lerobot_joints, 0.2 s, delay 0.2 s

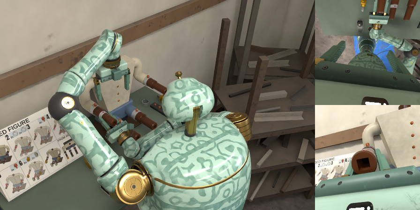R joints 68 8 -102 86 -22 -99 -39, 564 50 259, 91 17 37, 18 -98 1, 41. L joints 139 20 -96 83 -97 131 -163, 403 83 512, 0 0 -100, 0 -100 0, 110. Torso joints 389. Base. Camera -539 577 1268, 63 -47 -61, -59 -81 2
{"right_j1.pos": 67.8, "right_j2.pos": 7.7, "right_j3.pos": -102.3, "right_j4.pos": 86.4, "right_j5.pos": -21.7, "right_j6.pos": -99.4, "right_j7.pos": -39.2, "right_grip.pos": 37, "left_j1.pos": 139.2, "left_j2.pos": 20.5, "left_j3.pos": -96.3, "left_j4.pos": 82.9, "left_j5.pos": -97.3, "left_j6.pos": 131.3, "left_j7.pos": -162.5, "left_grip.pos": 100, "t1.pos": 389.2, "forward.pos": 0.0, "left.pos": 0.0, "turn_left.pos": 0.0}

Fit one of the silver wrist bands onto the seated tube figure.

{"right_j1.pos": 67.8, "right_j2.pos": 7.7, "right_j3.pos": -102.3, "right_j4.pos": 86.0, "right_j5.pos": -21.7, "right_j6.pos": -99.1, "right_j7.pos": -39.1, "right_grip.pos": 55, "left_j1.pos": 139.1, "left_j2.pos": 20.4, "left_j3.pos": -96.3, "left_j4.pos": 82.8, "left_j5.pos": -97.3, "left_j6.pos": 131.3, "left_j7.pos": -162.6, "left_grip.pos": 100, "t1.pos": 389.2, "forward.pos": 0.0, "left.pos": -0.1, "turn_left.pos": 0.0}
